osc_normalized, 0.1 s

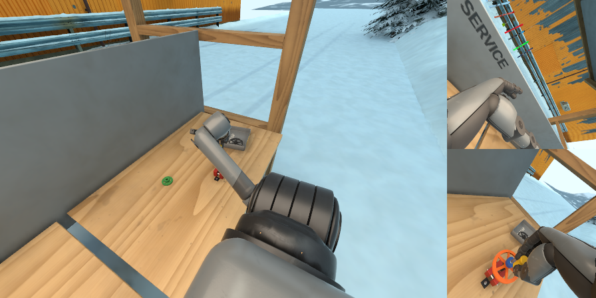R 390 -587 206, 2 -2 -100, 33 -94 3, 9, tips 17 31 123, 24 56 124, 6 58 125, -14 43 56. L 533 319 628, 31 -95 10, -92 -27 30, 96, tips 17 13 122, 29 -106 123, 6 -107 125, -18 -107 121. Base. Head -62 41. Camera 91 -75 705, 36 -67 -65, -88 -47 0

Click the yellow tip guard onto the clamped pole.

[-0.016, -0.041, 0.006, 0.006, 0.016, -0.002, 1.00, 0.006, 0.007, 0.000, 0.000, -0.012, 0.000, 0.000, -0.012, 0.000, 0.000, 0.000, 0.000, 0.000, 0.000, 0.000, 0.000, 0.000, 0.000, -1.00, 0.000, 0.000, 0.000, 0.000, 0.000, 0.000, 0.000, 0.000, 0.000, 0.000, 0.000, 0.000, 0.000, 0.000, 0.000, 0.000, 0.000]
